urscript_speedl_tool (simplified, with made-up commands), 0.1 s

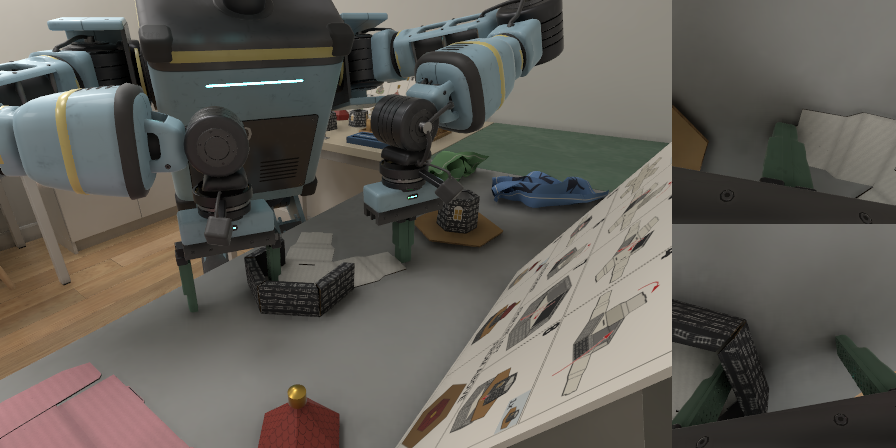R -143 322 456, -2 100 -1, -92 -3 -40, 99. L 103 324 559, 5 100 1, -92 6 -39, 0. Base. Camera 337, -1 44 90, 100 1 0

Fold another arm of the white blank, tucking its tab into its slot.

right: speedl(in_tool([0.000, 0.000, 0.000, 0.00, 0.00, 0.00]), a=5)
right: rq_move(23)
left: speedl(in_tool([-0.002, 0.011, -0.045, -0.47, -0.02, 0.00]), a=5)
left: rq_move(255)
set_base([0.000, 0.000, 0.00])
